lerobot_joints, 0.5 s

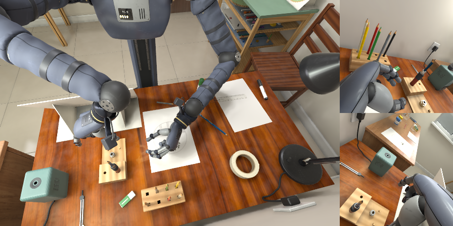R joints 103 14 -116 84 87 -102 152, 555 -130 202, 1 1 -100, 9 -100 -1, 71, tips 15 -12 123, 16 105 123, 6 44 74, -10 40 66, -22 39 59. L joints 26 36 -50 97 54 -18 61, 549 29 103, 5 -90 -43, -100 -5 0, 33, tips 15 -23 124, 24 -71 125, 6 -71 125, -10 -40 66, -21 -39 60. Torso joints 689. Base. Camera 764 70 708, -50 7 -86, 9 100 3
{"right_j1.pos": 102.6, "right_j2.pos": 13.6, "right_j3.pos": -115.5, "right_j4.pos": 84.3, "right_j5.pos": 87.2, "right_j6.pos": -101.5, "right_j7.pos": 151.7, "right_grip.pos": 74, "right_thumb_x.pos": 15.2, "right_thumb_y.pos": -11.8, "right_thumb_z.pos": 122.8, "right_index_x.pos": 15.6, "right_index_y.pos": 105.1, "right_index_z.pos": 123.4, "right_middle_x.pos": 6.5, "right_middle_y.pos": 43.9, "right_middle_z.pos": 73.9, "right_ring_x.pos": -10.3, "right_ring_y.pos": 40.4, "right_ring_z.pos": 66.0, "right_little_x.pos": -21.9, "right_little_y.pos": 39.4, "right_little_z.pos": 59.1, "left_j1.pos": 25.7, "left_j2.pos": 36.4, "left_j3.pos": -49.7, "left_j4.pos": 97.4, "left_j5.pos": 54.5, "left_j6.pos": -18.5, "left_j7.pos": 61.2, "left_grip.pos": 34, "left_thumb_x.pos": 14.9, "left_thumb_y.pos": -22.8, "left_thumb_z.pos": 124.4, "left_index_x.pos": 23.9, "left_index_y.pos": -70.8, "left_index_z.pos": 125.2, "left_middle_x.pos": 6.3, "left_middle_y.pos": -71.0, "left_middle_z.pos": 125.0, "left_ring_x.pos": -9.8, "left_ring_y.pos": -40.1, "left_ring_z.pos": 65.9, "left_little_x.pos": -21.0, "left_little_y.pos": -39.3, "left_little_z.pos": 59.6, "t1.pos": 689.2, "forward.pos": 0.0, "left.pos": 0.0, "turn_left.pos": 0.0}

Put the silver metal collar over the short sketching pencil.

{"right_j1.pos": 101.8, "right_j2.pos": 13.5, "right_j3.pos": -115.0, "right_j4.pos": 82.7, "right_j5.pos": 90.5, "right_j6.pos": -103.8, "right_j7.pos": 157.0, "right_grip.pos": 74, "right_thumb_x.pos": 15.3, "right_thumb_y.pos": -11.9, "right_thumb_z.pos": 122.7, "right_index_x.pos": 15.7, "right_index_y.pos": 105.2, "right_index_z.pos": 123.4, "right_middle_x.pos": 6.5, "right_middle_y.pos": 44.0, "right_middle_z.pos": 73.7, "right_ring_x.pos": -10.3, "right_ring_y.pos": 40.1, "right_ring_z.pos": 65.6, "right_little_x.pos": -21.6, "right_little_y.pos": 39.5, "right_little_z.pos": 59.2, "left_j1.pos": 25.6, "left_j2.pos": 36.4, "left_j3.pos": -49.6, "left_j4.pos": 97.5, "left_j5.pos": 54.4, "left_j6.pos": -18.5, "left_j7.pos": 61.2, "left_grip.pos": 35, "left_thumb_x.pos": 15.1, "left_thumb_y.pos": -22.9, "left_thumb_z.pos": 124.5, "left_index_x.pos": 23.9, "left_index_y.pos": -71.2, "left_index_z.pos": 125.3, "left_middle_x.pos": 6.3, "left_middle_y.pos": -70.2, "left_middle_z.pos": 124.9, "left_ring_x.pos": -9.9, "left_ring_y.pos": -40.5, "left_ring_z.pos": 66.4, "left_little_x.pos": -20.7, "left_little_y.pos": -39.0, "left_little_z.pos": 60.3, "t1.pos": 688.8, "forward.pos": 0.0, "left.pos": 0.0, "turn_left.pos": 0.0}
